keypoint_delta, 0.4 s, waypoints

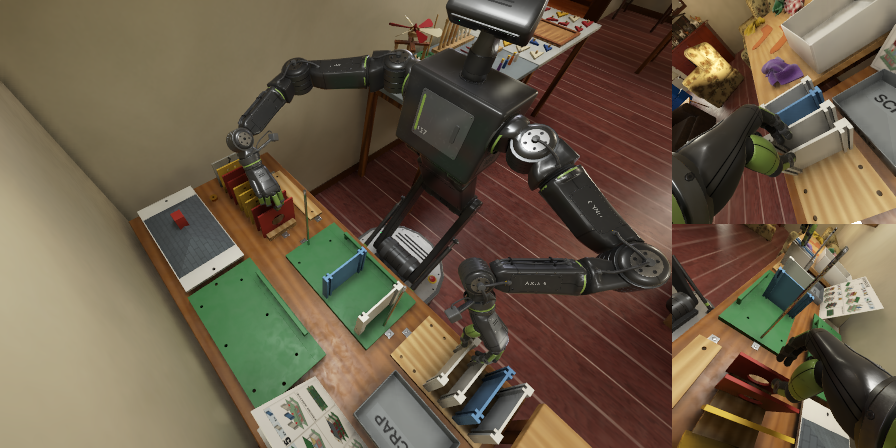R -179 790 639, 2 100 -1, 64 -2 -77, 28, tips 15 25 124, 24 68 126, 7 68 125, -10 41 65, -21 39 59. L 366 781 174, -9 99 -11, -65 2 76, 20, tips 15 -29 124, 24 -65 126, 6 -64 125, -10 -41 66, -21 -39 59. Base. Camera 939, 3 82 57, 100 -4 0

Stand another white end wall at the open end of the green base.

R500500500503500496497500503t500500500m500501500r500500500l500501499 L499543502496500504502501497t500500500i500499500m500500500r500500500l500500500 B500500500
